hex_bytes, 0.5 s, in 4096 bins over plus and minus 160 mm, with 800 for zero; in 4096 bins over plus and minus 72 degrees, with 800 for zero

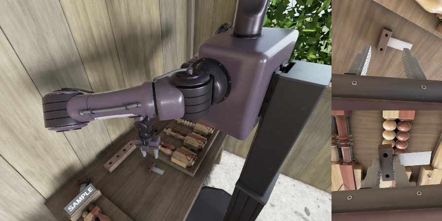R 110 615 801, -1 100 1, 44 -1 90, 20. L -116 650 524, 1 100 0, 98 -1 -22, 52. Base. Camera 1546, -4 59 81, 100 6 0

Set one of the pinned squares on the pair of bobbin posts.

45468E9808087F98E1FFF7867E0985814807948A7A800800800
